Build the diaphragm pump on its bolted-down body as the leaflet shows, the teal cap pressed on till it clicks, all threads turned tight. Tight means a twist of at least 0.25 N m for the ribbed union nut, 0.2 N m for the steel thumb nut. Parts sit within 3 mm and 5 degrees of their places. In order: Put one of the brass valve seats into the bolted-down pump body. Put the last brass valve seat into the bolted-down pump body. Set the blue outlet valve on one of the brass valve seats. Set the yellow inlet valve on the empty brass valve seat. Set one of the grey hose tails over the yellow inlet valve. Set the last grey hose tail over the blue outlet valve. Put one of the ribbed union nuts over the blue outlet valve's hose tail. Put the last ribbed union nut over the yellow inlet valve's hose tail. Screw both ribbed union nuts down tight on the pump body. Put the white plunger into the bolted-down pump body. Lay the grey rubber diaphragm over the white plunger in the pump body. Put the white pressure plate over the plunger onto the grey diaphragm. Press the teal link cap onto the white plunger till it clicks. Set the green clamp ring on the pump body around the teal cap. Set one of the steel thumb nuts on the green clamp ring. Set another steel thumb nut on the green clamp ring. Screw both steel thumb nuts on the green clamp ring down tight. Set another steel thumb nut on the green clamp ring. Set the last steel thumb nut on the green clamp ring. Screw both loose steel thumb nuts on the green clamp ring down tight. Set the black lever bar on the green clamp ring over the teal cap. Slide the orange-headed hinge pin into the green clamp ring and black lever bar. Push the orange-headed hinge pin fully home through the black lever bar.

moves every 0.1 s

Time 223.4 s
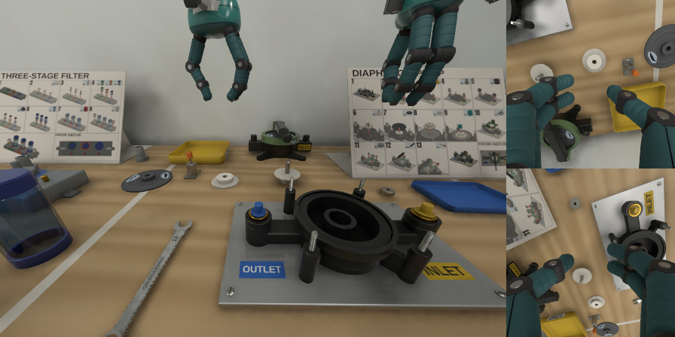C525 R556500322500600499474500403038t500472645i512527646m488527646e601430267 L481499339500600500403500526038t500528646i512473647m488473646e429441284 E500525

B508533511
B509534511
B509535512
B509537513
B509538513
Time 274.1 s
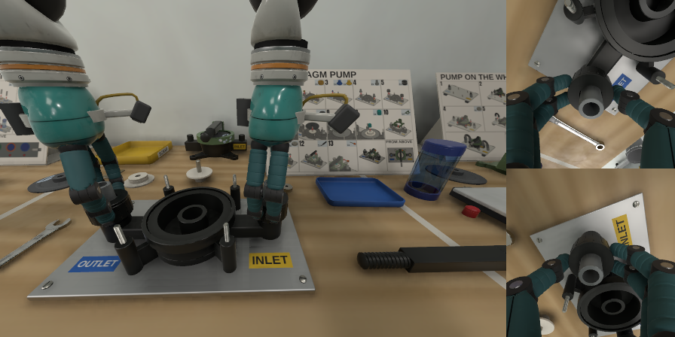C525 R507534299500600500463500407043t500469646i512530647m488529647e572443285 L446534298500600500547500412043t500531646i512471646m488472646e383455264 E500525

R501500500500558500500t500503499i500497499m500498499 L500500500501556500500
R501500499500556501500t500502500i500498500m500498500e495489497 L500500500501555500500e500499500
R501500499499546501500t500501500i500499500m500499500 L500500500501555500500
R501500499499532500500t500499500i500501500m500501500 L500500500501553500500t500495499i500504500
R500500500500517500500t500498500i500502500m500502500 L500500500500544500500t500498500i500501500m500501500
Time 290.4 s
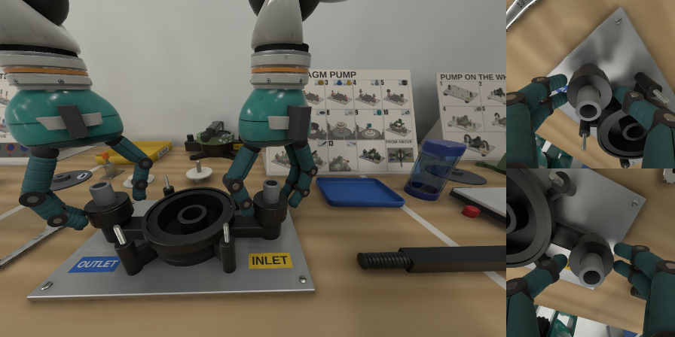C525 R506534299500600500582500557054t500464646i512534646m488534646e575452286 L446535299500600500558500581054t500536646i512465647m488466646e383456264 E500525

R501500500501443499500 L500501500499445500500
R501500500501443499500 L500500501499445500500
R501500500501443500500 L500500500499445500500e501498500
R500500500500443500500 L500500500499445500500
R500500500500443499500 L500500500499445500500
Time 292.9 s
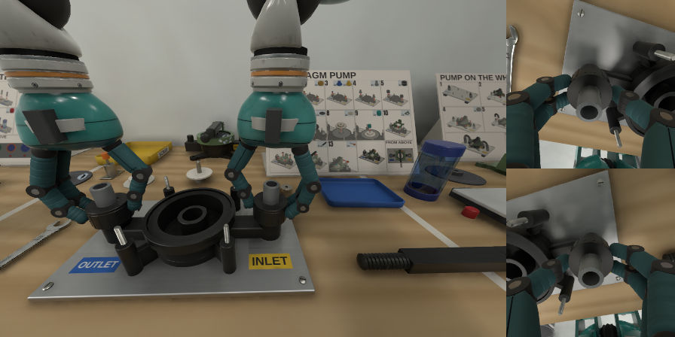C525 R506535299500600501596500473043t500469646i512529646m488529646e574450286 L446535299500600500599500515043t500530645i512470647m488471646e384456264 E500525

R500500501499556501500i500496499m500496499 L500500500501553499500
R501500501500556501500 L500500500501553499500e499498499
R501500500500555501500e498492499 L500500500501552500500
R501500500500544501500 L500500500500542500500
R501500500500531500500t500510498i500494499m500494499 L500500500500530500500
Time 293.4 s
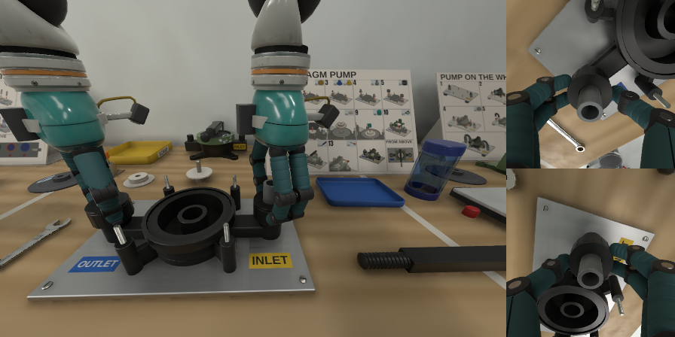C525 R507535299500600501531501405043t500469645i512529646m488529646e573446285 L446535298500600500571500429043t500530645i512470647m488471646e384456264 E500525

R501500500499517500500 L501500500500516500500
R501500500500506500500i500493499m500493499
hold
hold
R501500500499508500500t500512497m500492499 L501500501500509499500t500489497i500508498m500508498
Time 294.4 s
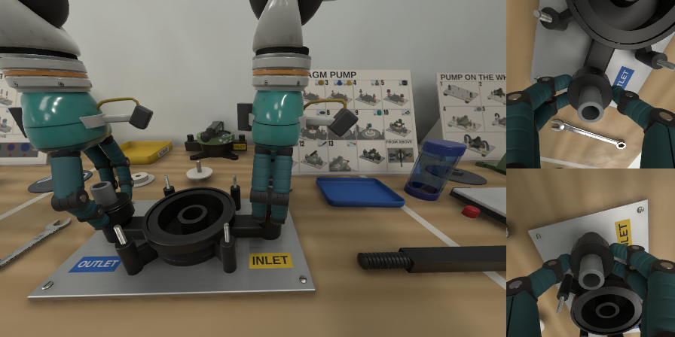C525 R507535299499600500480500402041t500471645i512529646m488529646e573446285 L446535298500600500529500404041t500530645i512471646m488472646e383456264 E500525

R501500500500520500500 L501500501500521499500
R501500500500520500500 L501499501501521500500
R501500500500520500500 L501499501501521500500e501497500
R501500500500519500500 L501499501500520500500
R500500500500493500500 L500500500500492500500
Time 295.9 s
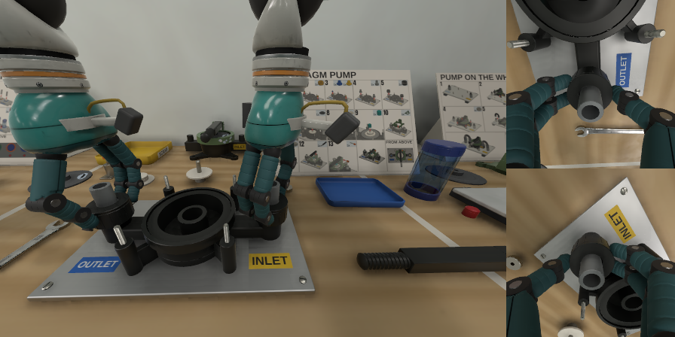C525 R507535299500600500445499416041t500471645i512529646m488529646e572444285 L446535298501600500491500400041t500530645i512471646m488472646e383457263 E500525

hold
Rt500511497i500492498m500491498 Lt500489497i500508498m500508498
R500500500500502500500t500499500i500499500m500499500 Lt500499500i500500501m500501500
Rt500498500i500501500m500502500 Lt500502500i500499500m500499500
Rt500498500i500503500m500503500 Lt500503500i500497500m500497500
Rt500497500i500504500m500504500 L500500500t500503500i500496500m500497500
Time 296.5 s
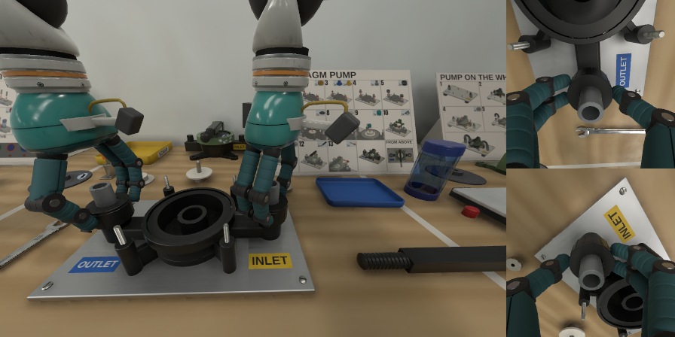C525 R507535299500600500444499417046t500468645i512531646m488532647e572444285 L446535298501600500491500400047t500533645i512469647m488469646e383457263 E500525

R500497501t500494500i500507500m500507500 L500497500t500506500i500493500m500493500
R500483500t500494500i500507500 L499483500500501500500
R500467500t500501500i500500501m500499500 L499468500500499500500t500495500i500505500m500504500
R501454500500497500500t500508499i500493499m500493499 L500462500500489500500t500488500i500512500m500512500
R505449501500494500500t500503500i500497500m500497500 L500464500499477501500m500512500
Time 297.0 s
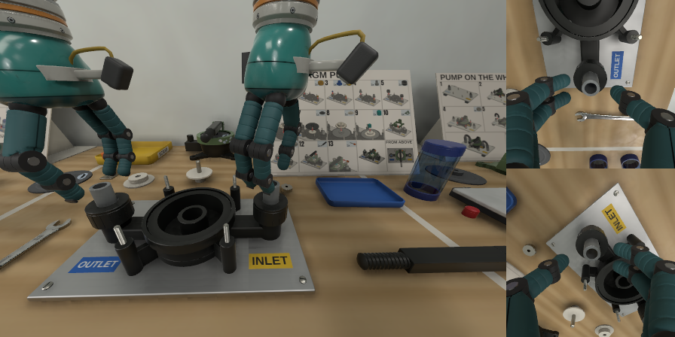C525 R507522299499600500446500416051t500466645i512534647m488534647e574438282 L446524298501600500497500400046t500532646i512469647m488469646e382452261 E500525

R522457507500491500500t500504500i500497500m500497500 L500472501499463501500t500498499i500502499m500501500
R541472513500488499500t500510498i500492499m500492499 L500481501499453500500t500491498i500507498m500506499
R552485516500487499500t500500501i500499500m500499500e541496483 L500486502499449500500t500499500i500502500m500501500e501489498
R556492517500488499500 L499489503499448501500t500490498i500508499m500508499e502489499
R557494517500488499500t500494501 L499490505499448501500t500486495i500512497m500512497e503492500
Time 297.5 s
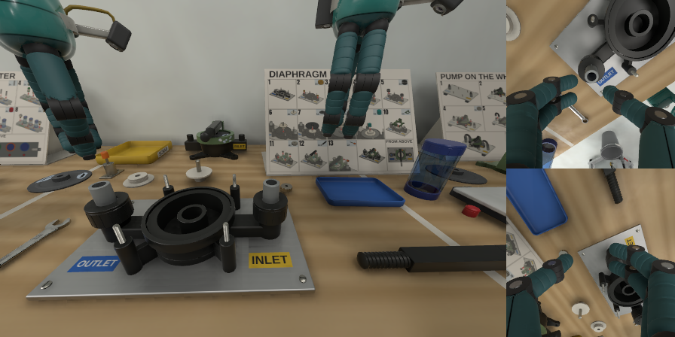C525 R528507306500600500464500407042t500471645i512529646m488529646e593432274 L446512299500600500573500432029t500523645i512477646m488477646e383445260 E500525

R556494517500488499500 L499490508500449500500t500499500i500501500m500501500e503493500
R557495517500488499500 L498491511500448500500t500505502i500497501m500498501e504493501
R556496517500488499500 L497493513499448500500e505495503
R557494517501488499500 L497492516499448500500e506495504
R556494517500488499500 L497493517500449501500e507495505
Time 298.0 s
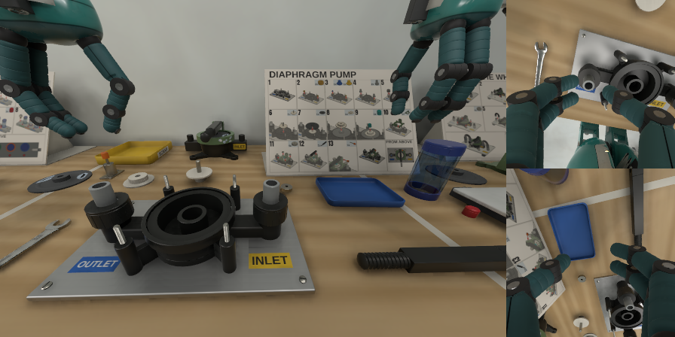C525 R562504316500600500489500401046t500468645i512531646m488531646e610436263 L444507306500600500594500533027t500523645i512478646m488478646e385442261 E500525

R556495517500488499500 L497493518500449501500e507495505
R556494517500488499500 L497493519500448500500e508495505
R556495516500487499500 L497495518499448500500e508495505
R556495516500487499500 L496495517499449500500
R554495516500488499500 L497496517500449501500
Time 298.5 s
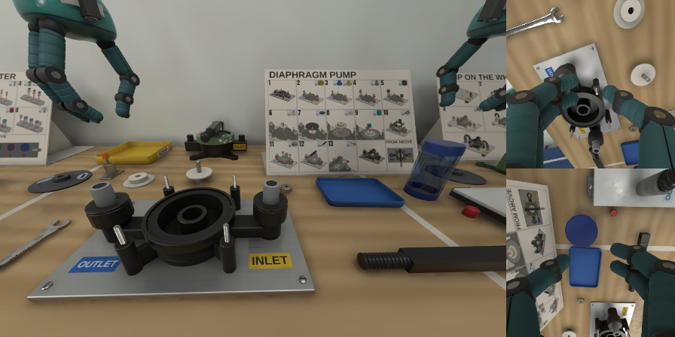C525 R593501326500600499513499401046t500468645i512531646m488531646e618439256 L442504316500600499525501597028t500523645i512478646m488478646e389439264 E500525

R550495515501489499500 L497495517500448501500
R541496512501491499500 L497495516500448500500
R532497509500493499500 L496495516500448500500e509493504
R517498505 L497495517500449500500
L497495517500449500500
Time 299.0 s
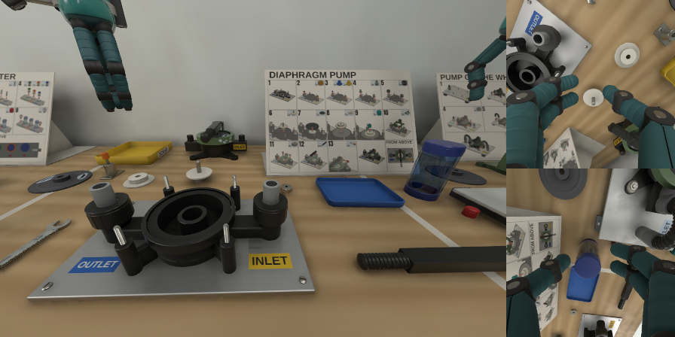C525 R610500331500600500525500403046t500468645i512531646m488531646e618442257 L441501325500600500433500574028t500523645i512478646m488478646e394437267 E500525

L497495516499448501500
R500500500500500500500 L497495515499452501500
L498497509500470500500
hold
hold
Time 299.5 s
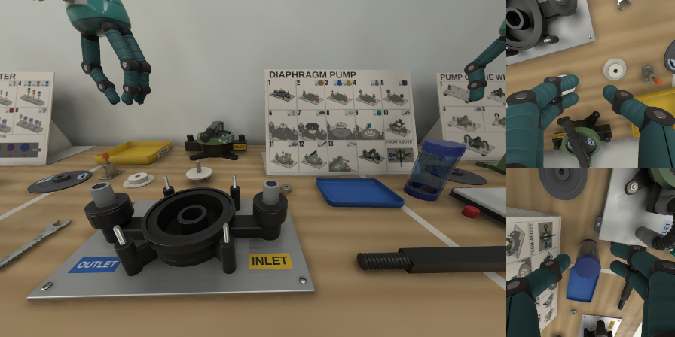C525 R610500331500600500525500403046t500468645i512531646m488531646e618442257 L440500330500600499404500527028t500523645i512478646m488478646e398436269 E500525

L500500500
hold
B502496501
B506490502
B510482502
B513476503
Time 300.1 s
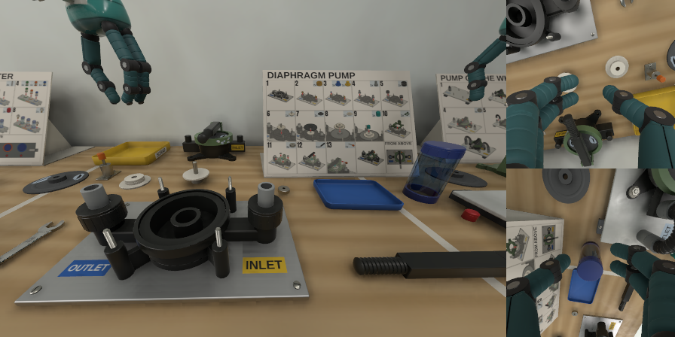C525 R610499331500600500525500403046t500468645i512531646m488531646e619442257 L440500330500600500404500527028t500523645i512478646m488478646e399436269 E500525

B516471504
B518469504
B518468504
B518469505
B516472505
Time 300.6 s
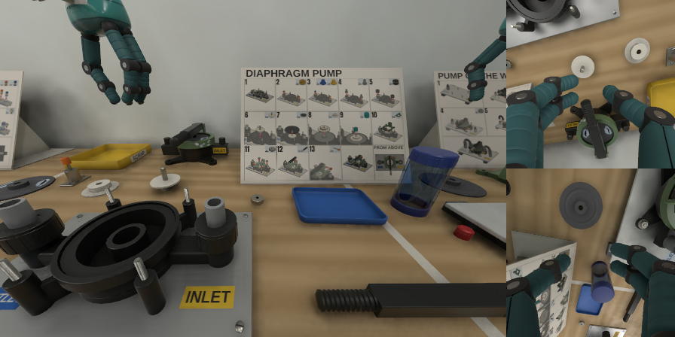C525 R610500331500600500525500403046t500468645i512531646m488531646e618442257 L440500330500600500404500527028t500523645i512478646m488478646e398436269 E500525

B514475504
B511481502
B507488501
hold
hold
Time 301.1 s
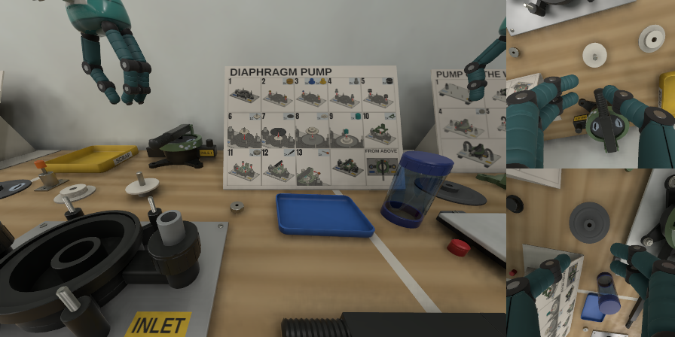C525 R610500331500600500525500403046t500468645i512531646m488531646e618442257 L440500330500600499404500527028t500523645i512478646m488478646e397436269 E500525

hold
hold
hold
R502517502 L500513501
R502534503500499500500t500501500 L498527501500499500500
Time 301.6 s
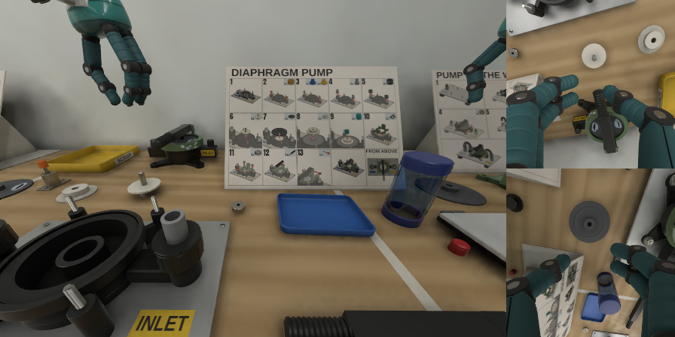C525 R610502331500600500525500403046t500468645i512531646m488531646e618443257 L439502330500600500404500527028t500523645i512478646m488478646e398437269 E500525

R502547504 L496540502
R503553504500499500500 L497544503501499500500
R503554502500499500500 L498544502
R502548501 L499538501500499500500
R500537501 L500529500
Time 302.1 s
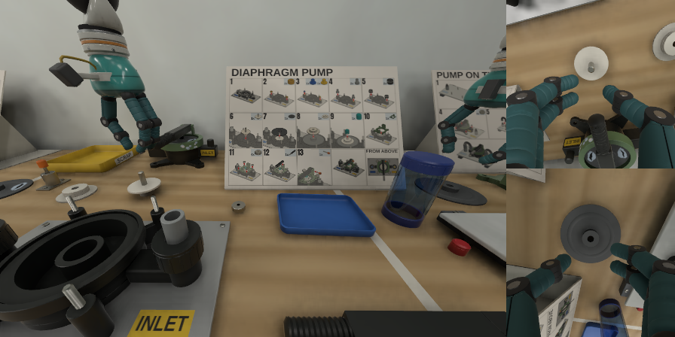C525 R611530332500600499527499404045t500468645i512531646m488531646e618454261 L438524331500600500403500526028t500523645i512478646m488478646e397446273 E500525

R500527500 L500521500
R500514500 L500511500
L500504500
hold
hold
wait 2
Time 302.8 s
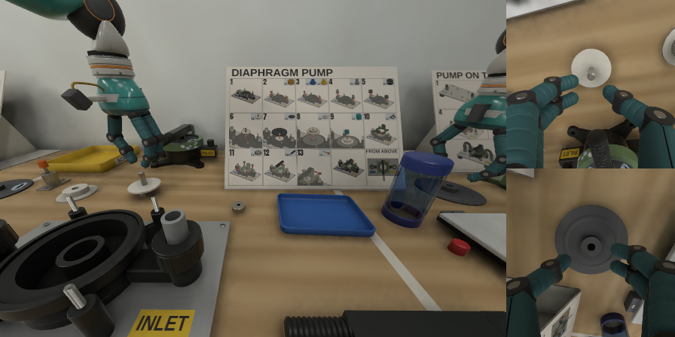C525 R611537333500600500527500404045t500468645i512531646m488531646e618457262 L438530332500600500403500525028t500523645i512478646m488478646e397449273 E500525

R500511500t500502500i500499500m500499500 L499510499t500499500i500501500m500501500
R500521500501499501500t500505499i500496500m500496500e498507503 L498521498t500495499i500503499m500503499
R499523500t500501500i500499500m500499500 L499524499t500499500i500501500m500501500
R499517501t500504500i500497500m500496500 L500517501t500496499i500503499m500503499
R500512499t500499500i500501500m500500501 L500510500t500500501i500500501m500500501
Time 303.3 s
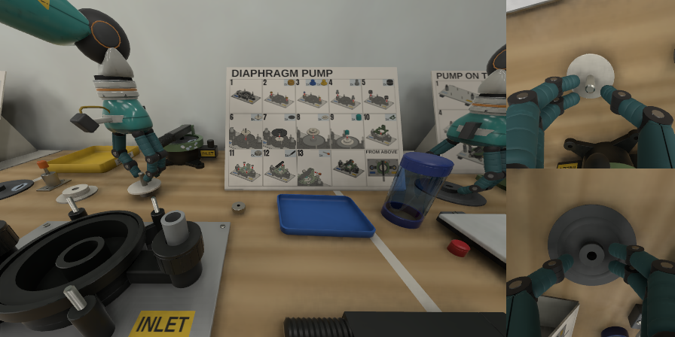C525 R611546332499600500527500404040t500471645i512529646m488529646e617461263 L438539331500600500403500525024t500520645i512480646m488480646e398454274 E500525

Rt500499500 L500503500t500497500i500502500m500502500
Rm500501500 Lt500502501i500498501m500498501
Rt500504500i500496500m500496500 Lt500497500i500503500m500503500
Rm500495500 Lt500496500i500504500m500504500
hold
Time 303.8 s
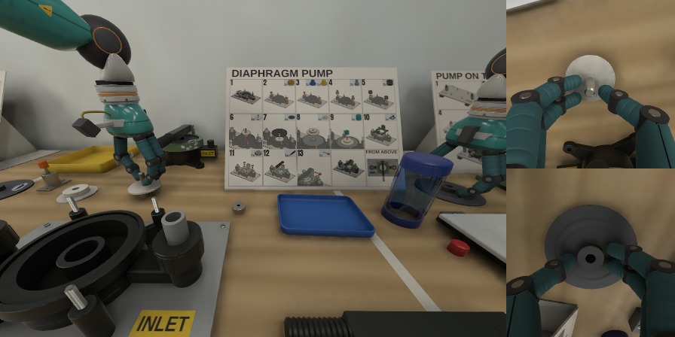C525 R611547332499600500527500404035t500474645i512526646m488527647e617462263 L438540331500600500403500525017t500517645i512483646m488483646e398454275 E500525

Rt500504500i500496500m500495500 Lt500496500i500505500m500505500
Rt500504501i500496501m500495500 Lt500496500i500504500m500504500
Rm500495500 Lt500496500i500504500m500504500
Rt500499500i500496500m500494500 Li500505500m500504500
Ri500494500 Lt500498499i500502499m500502499
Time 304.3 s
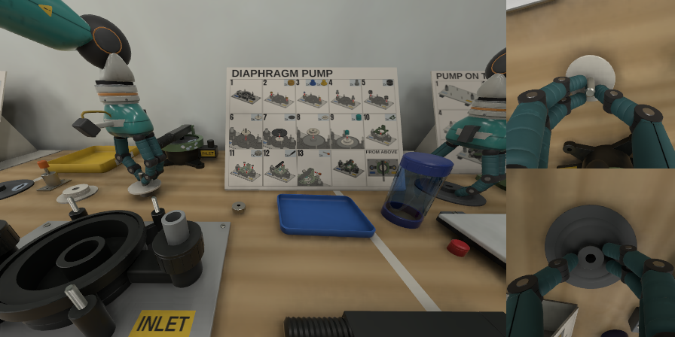C525 R611546332499600500527500404030t500476646i512521647m488525647e617462263 L438540331500600500403500525007t500512645i512488647m488488646e398454275 E500525

Ri500494500m500494500 Lt500495498i500504499m500504499
Ri500495500m500494500 Lt500492497i500506498m500505498
Ri500500499m500493500 Lt500493497
Rm500493499 Li500507498m500504499
Rm500492499 Lt500495498i500508497
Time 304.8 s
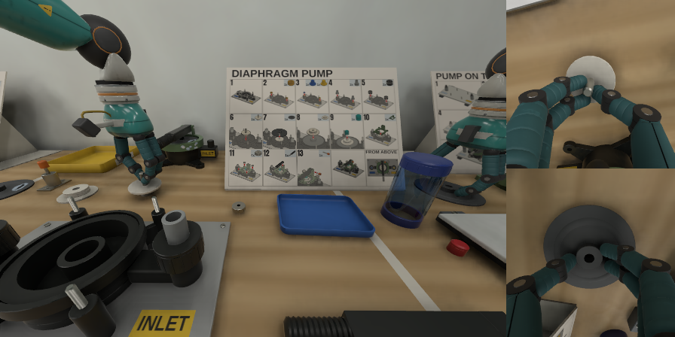C525 R611546332499600500527500404030t500475646i512519646m488524648e617462263 L438540331500600500403500525001t500509644i512488647m488494644e398454275 E500525

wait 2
Rm500493499
Rt500502500m500497499
Rt500505498i500497499m500494498
Rt500509497i500494498m500492497
Rm500491497
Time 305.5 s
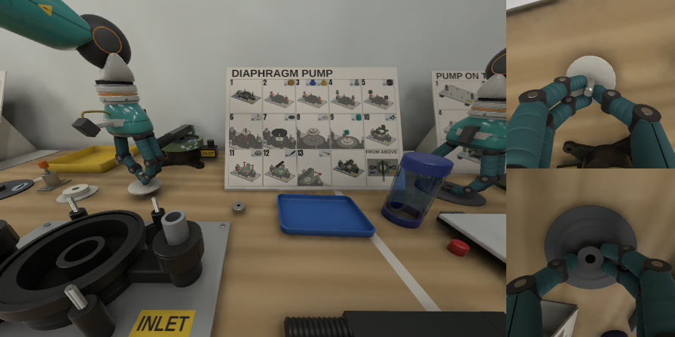C525 R611547332499600500527500404025t500477645i512519646m488518646e617462263 L438540331500600500403500525000t500509644i512488647m488495644e398454275 E500525

Ri500493498m500495498
Rt500506499m500495499
hold
hold
R500483501 L500483500
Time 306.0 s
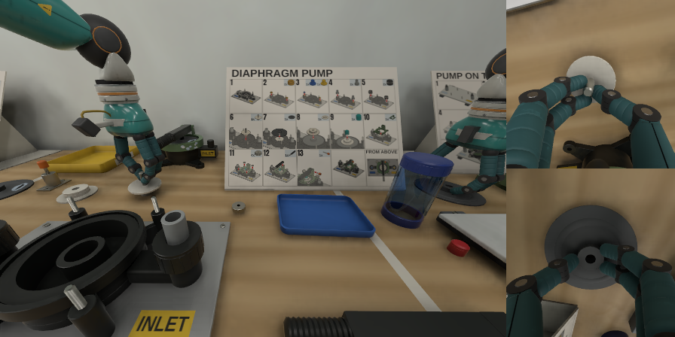C525 R611547332499600501527501404024t500478645i512519646m488518646e617462263 L438540331500600500403500525000t500509644i512488647m488495644e398454275 E500525

R500464501 L500464500500501500500
R500448501t500508498 L500449500501505500500
R498444498 L502446497500510500500e499473492
R493441497 L514448491500516500500
R485446495 L529459483499521500500
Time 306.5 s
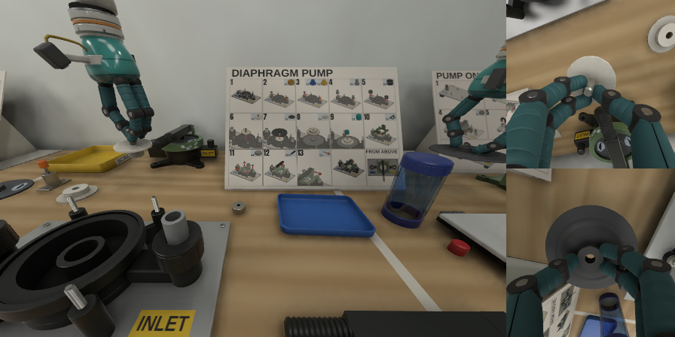C525 R610520332499600501527501404023t500478645i512518646m488518646e619450259 L440514329500600501408500539000t500509644i512488647m488495644e397442270 E500525

R469460489 L542472476499522500500
R453476483e498482496 L549483472500520500500
R445486480 L552488470500520500500
R444490479 L551489471500519500500
R443492479499500500500 L550490471500519500500
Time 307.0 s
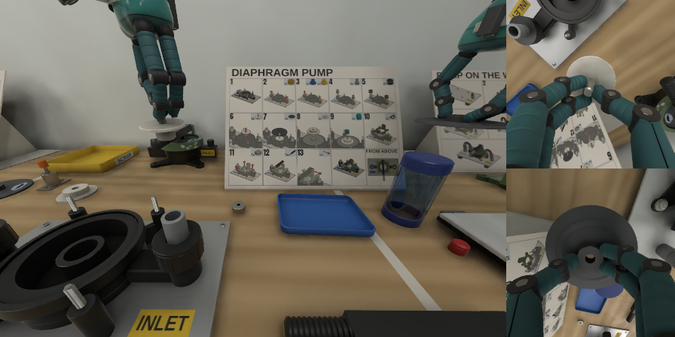C525 R585506323500600501527501404023t500478645i512518646m488518646e618441256 L467503315500600501430500572000t500509644i512488647m488495644e406435273 E500525

R443492480 L547491473500517500500
R443492479 L539492477499514500500e525491506
R443493479 L529494483499511499500t500496499i500509497
R444492480e480488514 L516496490500507499500
R448494481e478489515
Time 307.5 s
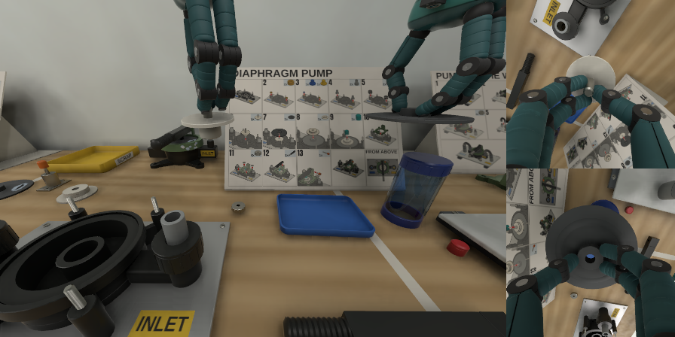C525 R555502311501600500527500404023t500478645i512518646m488518646e610436263 L485500304500600500450500586000t500509645i512489647m488495644e417432277 E500525

R456494484e481492513 L500500500i500508497
R467495487e484494510 Lt500496498i500507497
R483498493 Lt500497499i500506498m500499501
R495499498500500501500 Lt500498500m500498501
Li500505498
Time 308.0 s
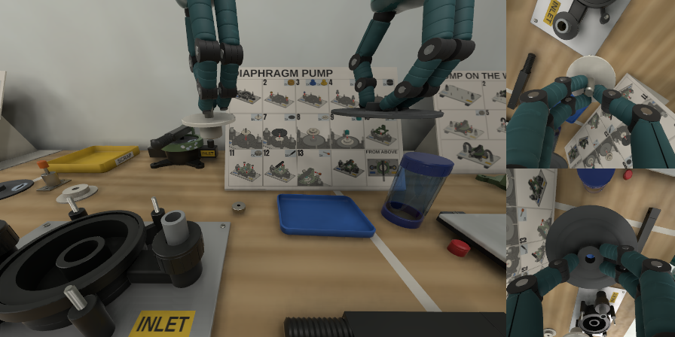C525 R540500305501600500527500404023t500478645i512518646m488518646e603433267 L486500304500600501450500587001t500510645i512489647m488494645e417432276 E500525

Lt500498499
Lt500498499i500503499m500498501 B500501500
Lt500499499m500498501 B498504500
Li500502500m500498501 B494509500
Li500502499 B490516500
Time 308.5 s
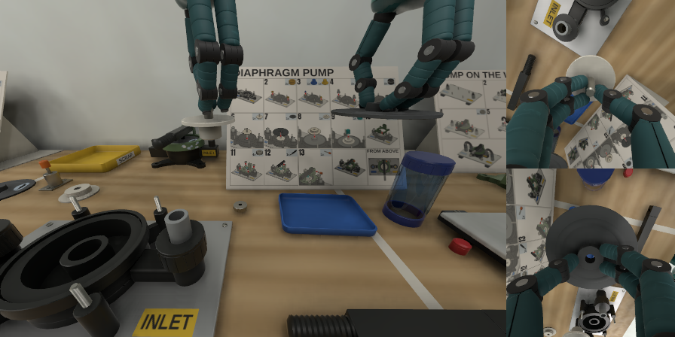C525 R540501305500600500527500404023t500478645i512518646m488518646e602433267 L485500304500600500450500586004t500511645i512489647m488492646e416432276 E500525

B487522500
Lm500499500 B484527500
Li500503499 B482531500
Lt500497499m500500499 B481533499
Li500504499m500501500 B481534499
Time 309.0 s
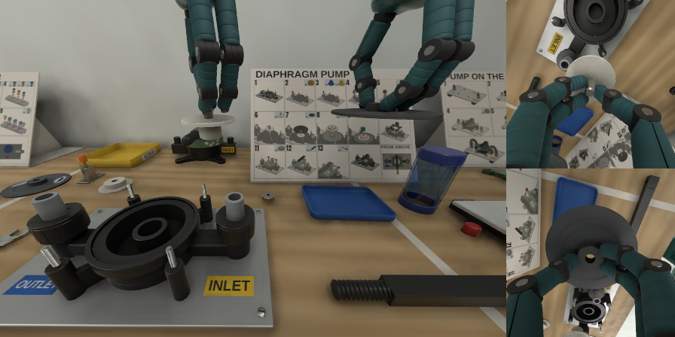C525 R540500305500600500527500404023t500478645i512518646m488518646e603433267 L485500304500600500450500586004t500511645i512488647m488491646e417432276 E500525

Lt500496498i500505498m500502499 B481533500
Rt500508497i500493498m500496499 B482531500
Lt500496499 B483528500
Lt500497499 B486524500
Lt500496499i500506498m500501500 B489519500
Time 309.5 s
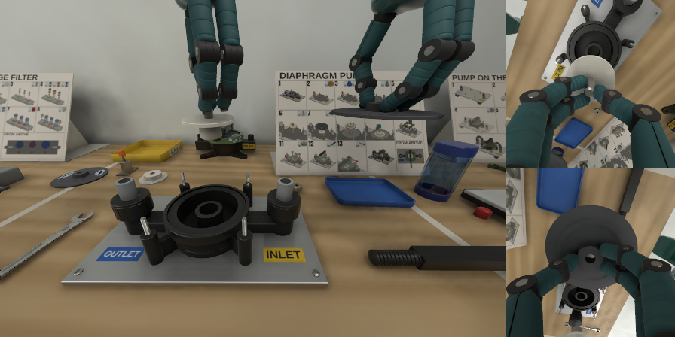C525 R540500305500600500527500404023t500478645i512518646m488518646e603433267 L485500304500600501450500587003t500510645i512489647m488492645e417432277 E500525

R501500501 B492513500
Li500505498 B496507500
Lt500497499
Lt500498499i500504498m500499500
Lt500499500i500503499m500498501
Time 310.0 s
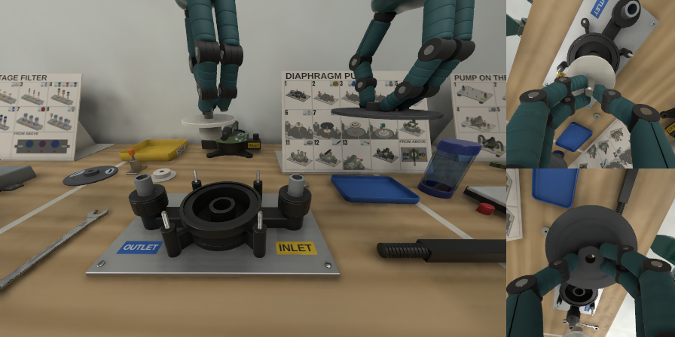C525 R540500305500600500527500404023t500478645i512518646m488518646e603433267 L485500304500600500450500586002t500510645i512488647m488493645e417432276 E500525

hold
Lt500499500m500498501
Li500503499
Lt500499499
Li500502499
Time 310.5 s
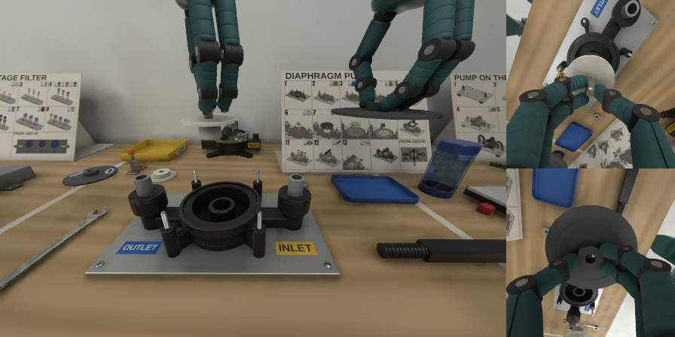C525 R540500305500600500527500404023t500478645i512518646m488518646e603433267 L485500304500600500450500586004t500511646i512488647m488491646e417432276 E500525

Lm500499500
hold
L500511501t500497499i500503499m500501500
L501527504t500496498i500505498m500502499
L502541505500500501500t500495498i500506498m500503499
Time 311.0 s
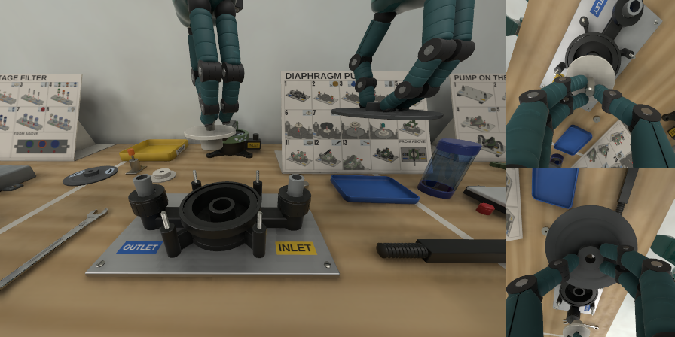C525 R540500305500600500527500404023t500478645i512518646m488518646e603433267 L486506305500600500450500587004t500510645i512488647m488491646e417434278 E500525

L502547505501499501500
L502544503
L501533501
L500520501500500500500
L500508500t500497499i500505498
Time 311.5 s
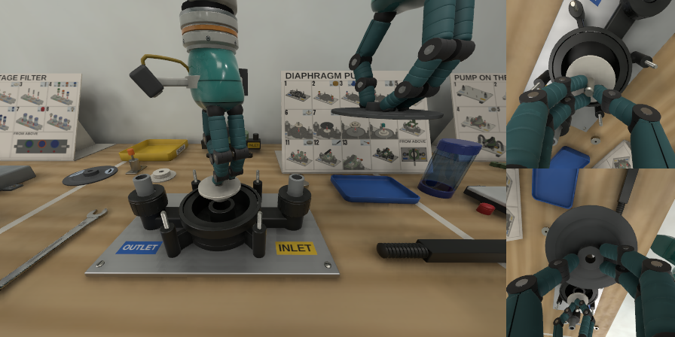C525 R540500305500600500527500404023t500478645i512518646m488518646e603433267 L486526307499600501449499586002t500510645i512488647m488493645e420444282 E500525

hold
hold
Lt500498499m500499500
L500501501499500500500
L500503501498500500500
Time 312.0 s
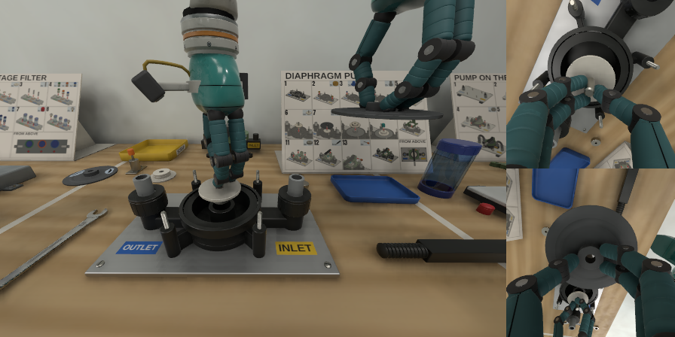C525 R540500305500600500527500404023t500478645i512518646m488518646e603433267 L486526307499600501449499586002t500510645i512488647m488493645e420445282 E500525

Ri500492498m500497500 L500505501498500500500t500497499
L500505501498500500500t500496499m500501500
L500505500t500495498i500506498
L500505500
L500505500t500496499
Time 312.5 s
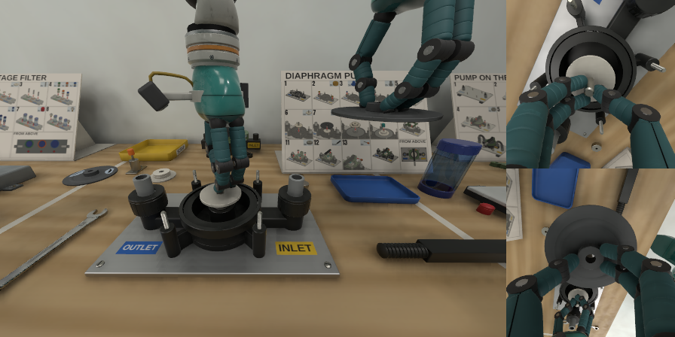C525 R540500305500600500527500404023t500478645i512519646m488518647e603433267 L486529307499600497449502586002t500509645i512488647m488493645e421447283 E500525

L500505500t500497499i500505498
L500505500t500498499m500499500
L500505500t500499499i500504498
L500505500t500499500i500503499m500498501
L500505500
